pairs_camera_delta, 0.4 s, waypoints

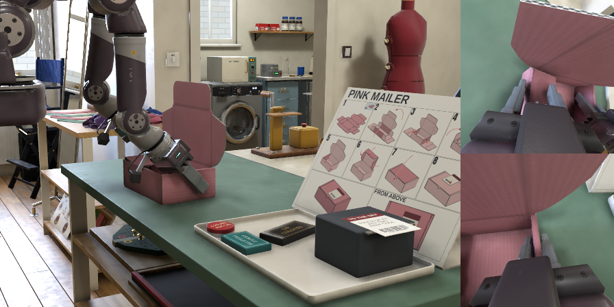R -74 77 1382, 63 67 39, 55 -2 -84, 20. L -186 0 1538, 67 70 25, 50 -18 -85, 46. Base. Camera 357, 0 -98 -18

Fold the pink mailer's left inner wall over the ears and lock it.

R: position x=+2 y=+5 z=+2 rotation rx=+0.6 ry=+0.3 rz=-1.3 grip=-1 | L: position x=+1 y=+21 z=+3 rotation rx=+11.9 ry=-1.9 rz=+8.1 grip=-16 | base forward=+0 left=+0 turn_left=+0.0
